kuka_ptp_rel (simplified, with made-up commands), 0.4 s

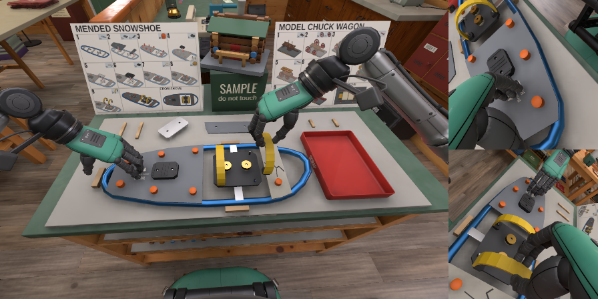R joints 53 50 -35 115 95 -88 -37, 413 -130 968, -1 0 -100, 1 100 0, 16, tips 15 31 124, 23 62 125, 7 62 125, -10 42 56, -22 42 51. L joints 30 65 -22 115 90 -87 -56, 397 266 880, 1 21 -98, 0 98 21, 96, tips 15 12 123, 21 -106 124, 4 -103 124, -13 -107 122, -28 -104 102. Torso joints 231. Base. Head -3 43. Camera 137 -4 1277, 63 -4 -78, -6 -100 1

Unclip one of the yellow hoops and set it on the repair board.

R: PTP_REL {A1 -3.17, A2 8.27, A3 6.92, A4 -8.59, A5 7.27, A6 -4.44, A7 -13.68}
R: GRIP(0.7)
L: PTP_REL {A1 -0.09, A2 0.07, A3 0.07, A4 -0.07, A5 0.07, A6 0.06, A7 -0.13}
